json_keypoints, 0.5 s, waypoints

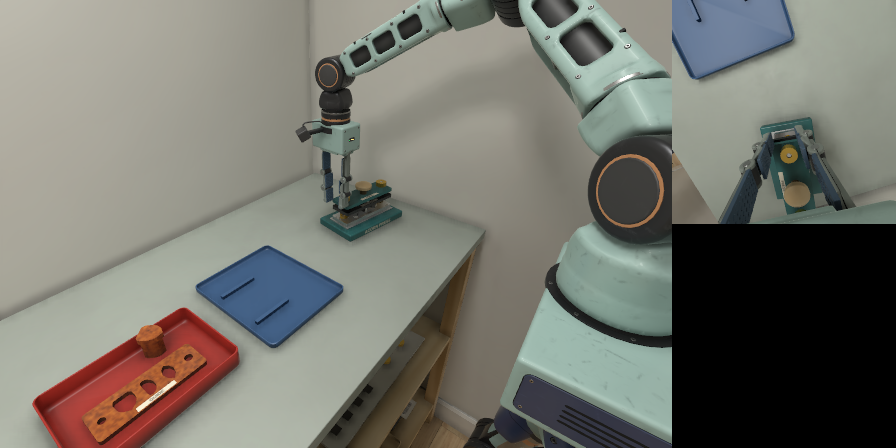R 580 -170 109, -1 0 -100, 99 -12 -1, 38. Base. Camera 98 471 514, 51 -68 -52, -80 -61 1
{"arm": {"points": [581.5, -169.4, 228.9, 551.1, -166.0, 109.3, 608.7, -173.0, 108.6]}, "base": [0.0, 0.0, 0.000]}

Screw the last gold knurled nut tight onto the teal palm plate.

{"arm": {"points": [578.0, -199.2, 228.4, 547.6, -195.7, 108.8, 605.2, -202.8, 108.0]}, "base": [-0.1, 0.1, 0.000]}
